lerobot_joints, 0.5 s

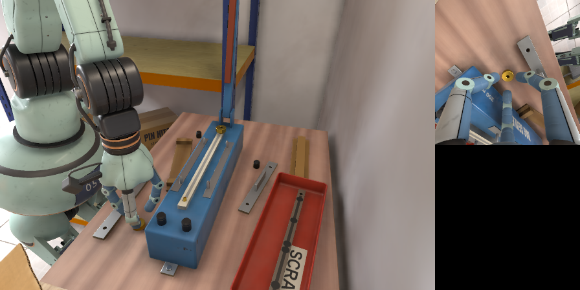R joints 28 10 130 9 31 -156, 295 -164 45, 0 0 -100, -51 86 0, 34, tips 0 -25 147, 22 13 147, -22 12 147. Torso joints 208. Base. Camera 570 -490 453, -28 79 -54, 94 33 1
{"j1.pos": 27.6, "j2.pos": 9.9, "j3.pos": 129.9, "j4.pos": 9.3, "j5.pos": 31.2, "j6.pos": -156.0, "grip.pos": 24, "thumb_x.pos": 0.0, "thumb_y.pos": -24.6, "thumb_z.pos": 146.8, "index_x.pos": 22.0, "index_y.pos": 12.6, "index_z.pos": 146.9, "middle_x.pos": -22.1, "middle_y.pos": 12.2, "middle_z.pos": 147.0, "t1.pos": 207.7, "forward.pos": 0.0, "left.pos": 0.0, "turn_left.pos": 0.0}

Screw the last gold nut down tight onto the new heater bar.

{"j1.pos": 27.3, "j2.pos": 13.6, "j3.pos": 130.6, "j4.pos": 10.6, "j5.pos": 26.9, "j6.pos": -157.1, "grip.pos": 24, "thumb_x.pos": 0.0, "thumb_y.pos": -24.6, "thumb_z.pos": 146.8, "index_x.pos": 22.3, "index_y.pos": 12.3, "index_z.pos": 146.9, "middle_x.pos": -22.0, "middle_y.pos": 12.2, "middle_z.pos": 147.0, "t1.pos": 207.7, "forward.pos": 0.0, "left.pos": -0.1, "turn_left.pos": 0.0}
